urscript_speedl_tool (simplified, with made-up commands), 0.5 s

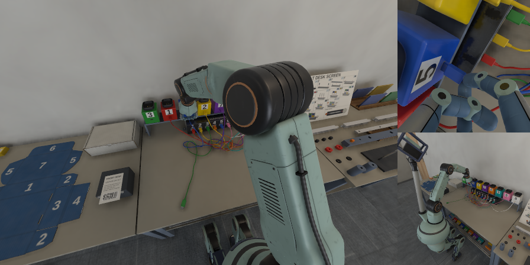R -57 497 553, -4 94 34, 16 34 -93, 13, tips 0 28 102, 7 4 145, -5 5 144. Base. Camera 644, 0 75 66, 100 0 0

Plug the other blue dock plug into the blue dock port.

speedl(in_tool([-0.001, -0.021, 0.005, 0.00, 0.00, 0.00]), a=5)
rq_move(250)
set_thumb([0.000, 0.000, 0.000])
set_index([-0.001, -0.002, 0.001])
set_middle([0.000, -0.002, -0.001])
set_base([0.000, 0.000, 0.000])
